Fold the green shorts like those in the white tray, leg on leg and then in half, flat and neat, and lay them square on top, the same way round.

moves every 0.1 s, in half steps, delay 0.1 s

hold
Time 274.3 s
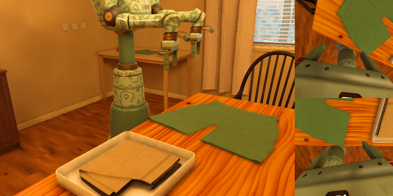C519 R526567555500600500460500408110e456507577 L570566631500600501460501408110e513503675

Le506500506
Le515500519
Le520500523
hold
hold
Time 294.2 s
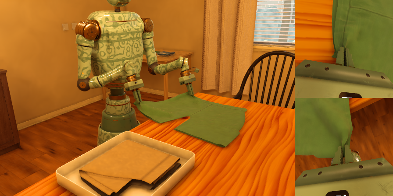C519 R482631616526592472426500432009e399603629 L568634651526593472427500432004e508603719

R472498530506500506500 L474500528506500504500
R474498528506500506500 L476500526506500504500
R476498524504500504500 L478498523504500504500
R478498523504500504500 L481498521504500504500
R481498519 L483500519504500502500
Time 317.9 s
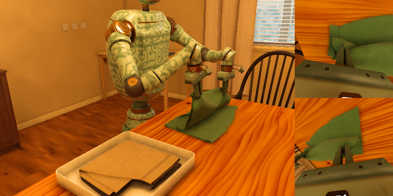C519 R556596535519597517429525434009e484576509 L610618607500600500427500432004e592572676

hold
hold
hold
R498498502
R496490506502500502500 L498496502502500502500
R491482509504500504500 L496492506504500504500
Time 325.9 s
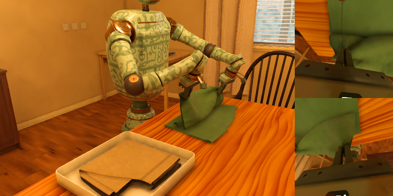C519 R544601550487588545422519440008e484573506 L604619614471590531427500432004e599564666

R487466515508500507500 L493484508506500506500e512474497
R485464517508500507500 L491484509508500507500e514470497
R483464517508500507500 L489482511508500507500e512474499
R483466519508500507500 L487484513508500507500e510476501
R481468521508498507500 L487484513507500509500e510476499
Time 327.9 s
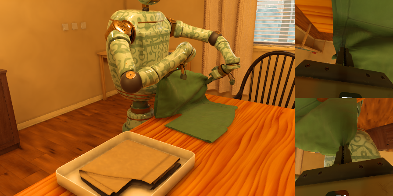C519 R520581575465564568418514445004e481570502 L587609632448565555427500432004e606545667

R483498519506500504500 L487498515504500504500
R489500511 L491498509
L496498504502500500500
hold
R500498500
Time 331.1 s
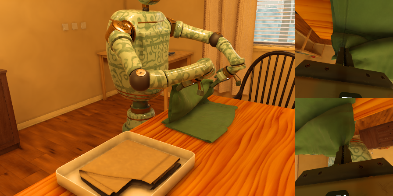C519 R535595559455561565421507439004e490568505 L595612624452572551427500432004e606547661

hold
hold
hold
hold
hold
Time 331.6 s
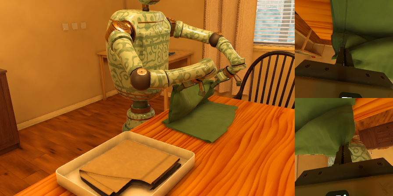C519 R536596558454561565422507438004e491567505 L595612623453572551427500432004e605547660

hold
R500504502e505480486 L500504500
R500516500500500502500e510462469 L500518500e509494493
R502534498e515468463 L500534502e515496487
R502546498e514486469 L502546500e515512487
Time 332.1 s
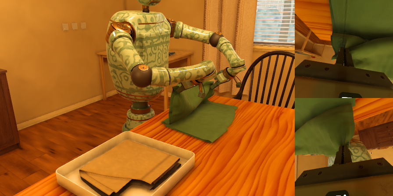C519 R536599558454561564422506438004e492563501 L595616623453572551427500432004e606547659

R500548500e514502477 L500548500e513522489
R498542500e511510481 L498542502e513524493
R498534500e509514483 L498534500e514524495
R500532500e511514483 L500532500e514522495
R500524502e509510483 L500524502e516514497
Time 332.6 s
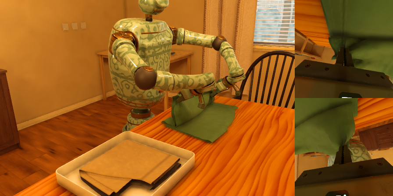C519 R536611558454561565421506438004e495564495 L595628623453572551427500432004e610552657

Re507496488 L500506502e510500499
hold
hold
hold
R500500500
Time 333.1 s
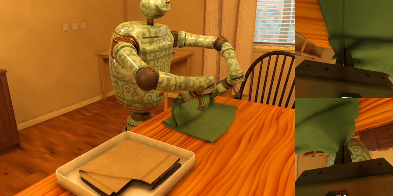C519 R536613558454561565421506438004e497564493 L595630623453572551427500432004e612553656

hold
hold
R498500500
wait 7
R504500494498500498500 L502500496
R511502487 L504500494
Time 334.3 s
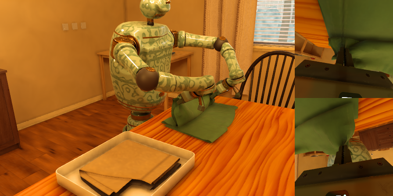C519 R536613558454561565421506438004e497564492 L595630623453572551427500432004e612553656

R515504483498498500500 L507500492
R517506481496498500500 L509500491
R519506479496498498500 L509500491498500500500
R520506477496498498500 L509500489
R522508475496498498500 L509500489
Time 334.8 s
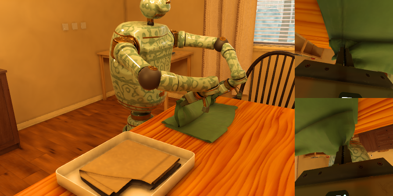C519 R541615552454563562422506437004e501563494 L598630620453572550427500432004e612554653

R524510474496498498500 L511500489500500498500
R526510474496498498500 L511500487
R526510472494498498500 L513500485
R526510472 L513502485498500500500
R526512472496498498500 L513502485
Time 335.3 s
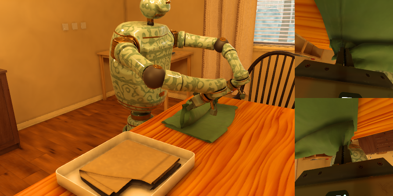C519 R547617546454566559423505436004e505562496 L601630617453573550427500432004e611554650

R526512472494498498500 L513502487
R526512470494498498500 L513502485500500498500
R526514470494498498500 L513502485
R526514472492498497500 L515500485498502498500
R526514474492498497500 L515500485
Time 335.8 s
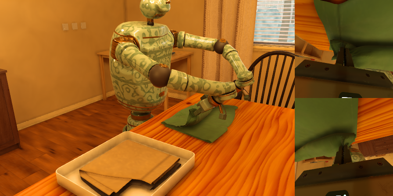C519 R555621537455569556425504434004e511563500 L605631613453573550427500432004e610556645

R526514474494498496500 L513502485
R524514474494498496500 L511504485
R524514474494498498500 L513502487
R522514475494498498500 L513502487
R520512477494498498500 L511502487498500498500
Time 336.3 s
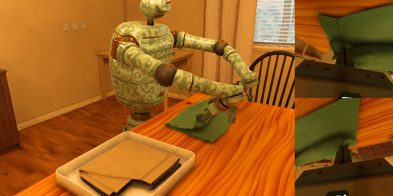C519 R562625529456573552426502433004e518564505 L609632608454574550426500432004e608557639

R519512479494498498500e520514525 L509502489
R517512483e520516527 L511502489
R515512485496500498500e518512525 L509502491e491516487
R513508487496498498500e516508523 L507502492e493516491
R505504492 L504500496e496510496
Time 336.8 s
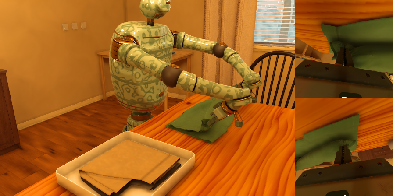C519 R568629524457576548426501432004e524567512 L612632605455574549426500432004e606560635

R500500498498500500500 Le498502498
hold
L498500502
hold
hold
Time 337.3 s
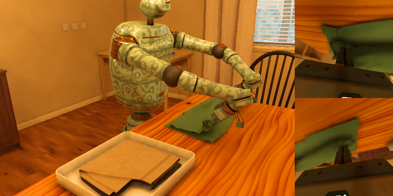C519 R568629523457577547427500432004e525567514 L612633604455574549426500432004e606561635

hold
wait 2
R502504498498500498500 L502502498
R504512494496500498500 L504506496
R507516492494500496500 L502510494
R509518493492500493500 L505512492
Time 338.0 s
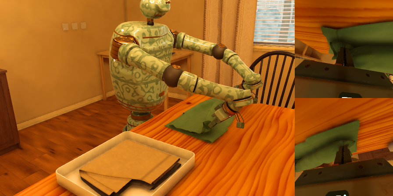C519 R569631522457578546427500432004e525567515 L613633604455574549427500432004e605562634

R509518491492498493500 L507512492
R509520491494498494500e503514512 L507512490
R509520491494500494500 L509514493
R507518490492500495500 L507512492e483524483
R507516492492500495500 L504510494
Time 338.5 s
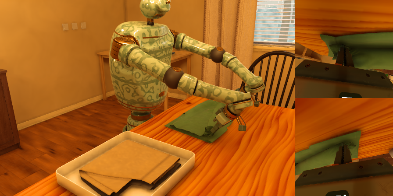C519 R572636520462583542427501432004e526570517 L615637602455574549427500432004e601566628

R504512494494500496500 L504508496
R502506496
hold
hold
hold
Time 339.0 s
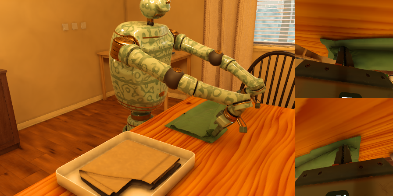C519 R573639518464585538427500432004e526571518 L616639601455574549426500432004e598569625

hold
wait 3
R495498486496500496524 L514498505494500496524
R490494473492500493537 L526494508490500493536
R492490473493500491500 L526490506491500491500
R496488478493500491504 L522490501489500489504
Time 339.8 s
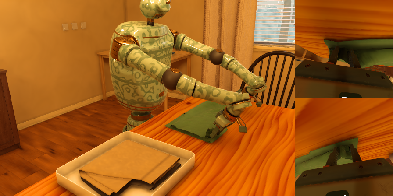C519 R572639515466587536427500432041e523570514 L619638602457577547426500432040e601568628

R500486478491500491500 L522488498487500489500
R501484480491500491503 L520486493489498489504
R503482478491500491500 L520484493489500489500
R505482478491500491504 L520482493489500489503
R505482482493500491500 L519482493489500489500
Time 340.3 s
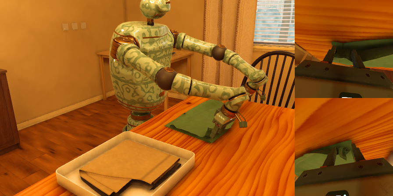C519 R572635509474592528427500432048e517568506 L625635601465586538427500432048e606563636

R505482484493500491504 L517482493489500491504
R507480486491500491500 L515480493489500491500
R507478488491500491500 L510478495489500489500
R505476492491500491500 L508476495489500489500
R504474494491500491500 L508474495489500489500
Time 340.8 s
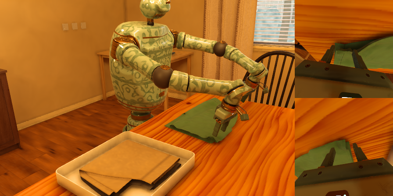C519 R574630504482596520427500432056e513564502 L630630599474592528427500432055e609558643

R504472494493500491500 L506474494489500489500
R504472494492500493503 L506472494489500489503
R504470494490500493500 L504470494487500489500
R502468496491500491500 L504468494487500491500
R502466496491500491500 L504466494489500491500
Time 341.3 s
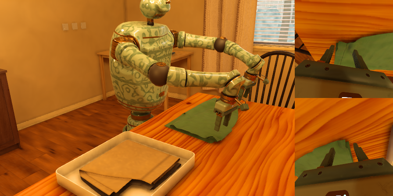C519 R575622503489599512427500432059e509560498 L632623597484597517426500432058e612553652

R502468498493500491500 L500468494491500491500
R502480500 L500480498494500494500
R500492500
hold
hold
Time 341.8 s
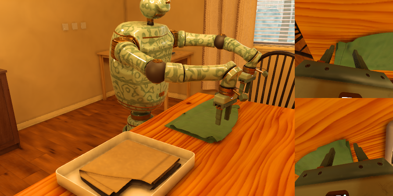C519 R576616502494600507427500432059e507557496 L633616596491599510426500432058e613550657

hold
R500500502500496500500 L498500500
R500500502500490500503 L498500500
R500498500500486498500 L498500500498500500500
R500498502500484498500
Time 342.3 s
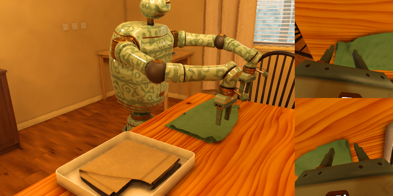C519 R576616502494600506431501428062e507557496 L632617596491599510426500432058e612550656

R498500502500484498500 L496498502498500498500
R500500502500482498500 L494498502
R502498504500482500500 L494498502
R502498506500480500500 L494500502
R502498506500480498500 L492500501498500498500
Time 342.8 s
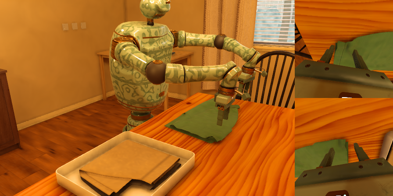C519 R576616503494600506444502417062e507558496 L631616596492599509426500432058e613550658

R502500506502480498503 L488500499
R502500506502478498500 L486498501498500498500
R503500508500476498500 L486498501
R503500510500476498500 L484500501498500500500
R503500510502476500500 L482500501
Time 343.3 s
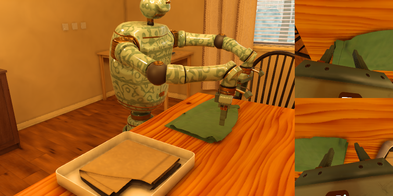C519 R577616505495600506465503406065e508560497 L628617596493600507426500432058e613550660

R505500512502474500500 L480500503498500498500
R505500512500474498500 L478500502498500498500
R505500514500474498503 L476500502
R507500515500474498500 L474498500498500498500
R507500517502474498500 L472500500
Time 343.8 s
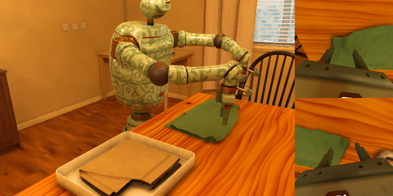C519 R579617508494600505490504401068e510561499 L621617596495600506426500432058e613549663

R507500519502474498500 L470500502498500500500
R509500519500472498500 L468500502498500498500
R509500519500472498500 L468500502498500498500
R509502521502472498503 L466500502498500500500
R509502521502472498500 L464500502498500500500
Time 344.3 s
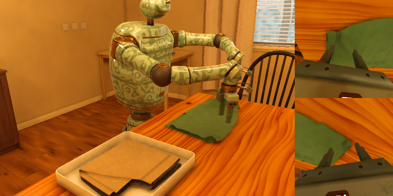C519 R581617513495600505514506401068e512562500 L614617596497600504427500432058e613549665

R509500521500472498500 L464502504498500498500
R510500523500472498500 L462502503498500498500
R510502525502472498500 L462500501
R510502523502474498500 L462500501498500500500
R510502523502474498500 L460500501498500498500
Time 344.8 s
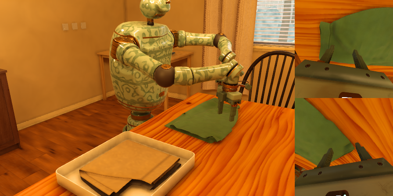C519 R585618520495600505543507410071e516564504 L602618596498600502427500432058e613549665

R510502523500474498503 L460502501498500498500
R510502523500474498500 L460502501
R512502525502474498500 L462502501498500500500
R512502525502476498500 L462502501
R510502525500478498500 L460502501498500498500
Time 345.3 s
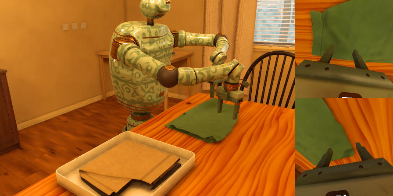C519 R588619526495600505562507422074e519566507 L593619597500600500427500432058e613549664

R510506525500488500500 L458504499
R514508527502498500500 L456506499
R516512531502500500500 L450510501
R516514533502500502500 L448514498
R518516535502500502500 L446516498
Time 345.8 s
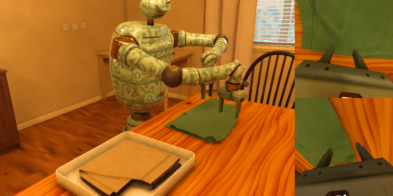C519 R592621533494600506568508427074e524567513 L580621596501600500427500432058e613550659

R518518535 L444516498
R518518533502500500500 L446516498
R518516533 L448516498
R518516533502500500500 L450516499
R516516531502500502500 L452514499e490522467
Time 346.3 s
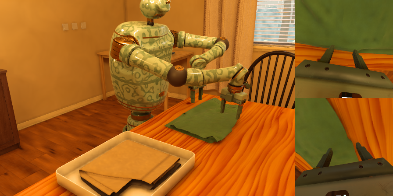C519 R597626543493599508568510427074e530569521 L565626596501600500427500432058e611554650

R514514527 L456512497
R512510523 L464510498
R507504513 L478506500
R502500504
hold
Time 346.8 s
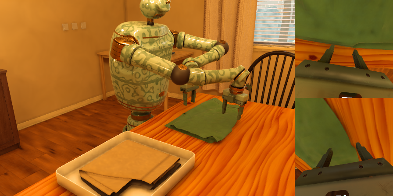C519 R600629548492599508568512427074e534570529 L556629595500600500427500432058e609558642

hold
R498504502 L500504500
R498510502 L500510500
R496514502 L500514500
R496516504 L500516500
R496516504 L500518498
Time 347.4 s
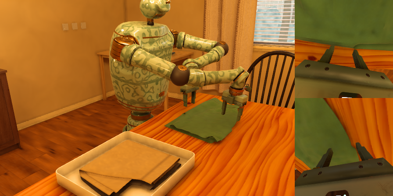C519 R600632549492599508568512427074e533571530 L557631595500600500427500432058e608560642

R496518504 L500520498
R498520504 L500520500
R498520504 L500520500
R498520502 L500520500
R498520500 L498520500
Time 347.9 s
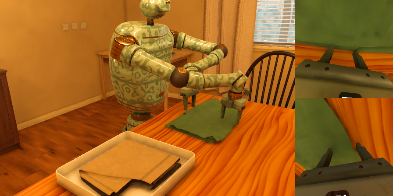C519 R599637549492599508568512427074e533574531 L557637595500600500427500432058e608564642

R498518500 L498518500
R500516500 L500516500
R500514500 L500514500
R500510502 L500510500
R498506502 L498506502
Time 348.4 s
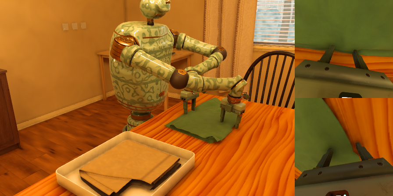C519 R599642549492599509568512427074e533576533 L557642595500600500427500432058e607567643

hold
R498504500502500502500
hold
hold
hold
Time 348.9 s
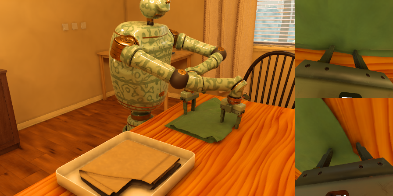C519 R599642549492599508568511427073e533576533 L557642595501600500427500432058e607568643

L500504500
R498504502502500502495 L500506500500500500494
R496504504 L498506502
R493504508504500504492 L500506502502500500493
R491502509506500504500
R491502509506500504493 L500504502500500500495
R491504509
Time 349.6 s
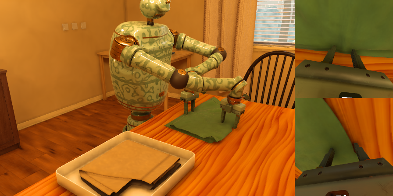C519 R599642550491599510567513427062e533576533 L557643595500600500427500432048e606568643

R491502509504500504494 L500504502500500500494
R489504509506500504500
R491502507506500504493 L500504502502500500495
R491504509506500506500
R491502507506500506493 L500504502500500500494
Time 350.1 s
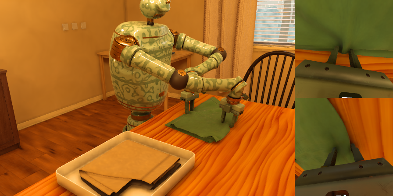C519 R597642551489599513567517428044e533576533 L557643595500600500427500432033e607568643

R489504509508500507500
R491502507508500507494 L500504502500500500494
R491504509509500509500
R491502507509500509493 L500504502502500498495
R491504509509500511500
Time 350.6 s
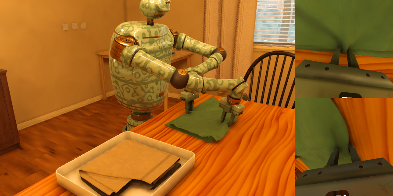C519 R596642553483597519566525429025e534576536 L557643595500600499426499432019e606568643

R493502508509500511494 L500504502500500500494
R491504507509500509500
R494502506508500507500
R494504506506500504493 L500504502502500500493
L502504502502500500493
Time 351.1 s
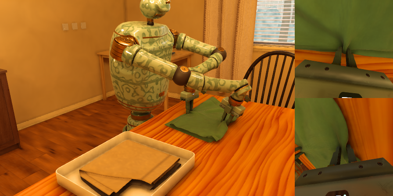C519 R595642554477594525564534431020e537573541 L557643595500600499426500432015e606568643

R498502502500500502493 L502506500500500500495
R498502502500500502493 L502506502500498500495
R498502500500500500495 L502506502500498498495
R500502498500500500495
R500502498500500500495
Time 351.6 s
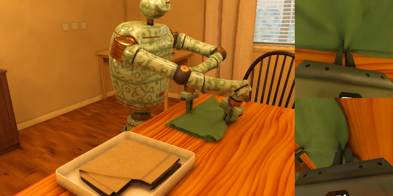C519 R594642555476593527564536432009e537573543 L557642595500600500427500432009e606568643

hold
hold
hold
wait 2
R500494498 L500498502
R500484498 L500488502
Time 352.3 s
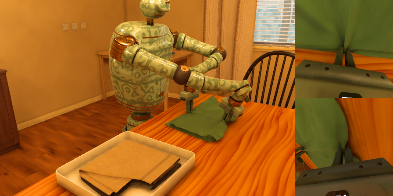C519 R594642555476593527564536432008e537573542 L557642595500600500427500432009e607568643

R500474498 L500478502
R500466498 L500470502
R500464498 L500466502
R500464498 L500464500
R500462500 L498464500
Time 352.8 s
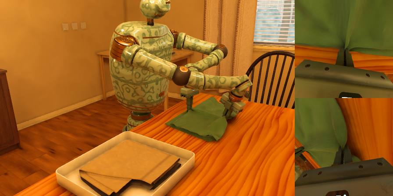C519 R594634555476593526564536432006e536572536 L557635595501600500427500432004e608561642

R500460500 L498462502
R500462498 L498464502
R500466498 L498468502
R500472500 L498472500
R500476500 L500478500e502490502
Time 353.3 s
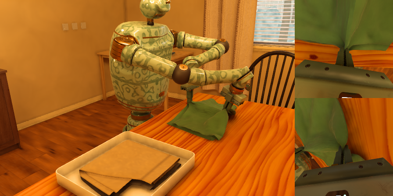C519 R594626555476593526564536432006e535570533 L557626595500600499427500432004e609555641

R500486498 L500488502
hold
R500498500
hold
hold
hold
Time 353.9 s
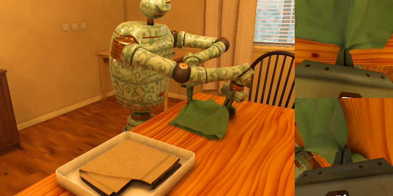C519 R594623555476593527564536432006e536568532 L557623595500600500427500432004e609553642

R498490500 L498490500500502500500
R498482498498502500500 L498482500
R496476498 L498476502500502500500
R496470500500502500500 L500472502
R496466498 L500468502502502500500
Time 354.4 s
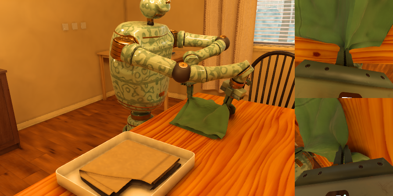C519 R594619554476594526563535431006e535567530 L557619595500600499426500433004e610551642

R496466498500502500500 L500466500502504500500
R494464500500504500500 L500466500
R494462500 L500464502500502500500
R494460498500502500500 L500462502500504500500
R494462498500502500500 L500464500
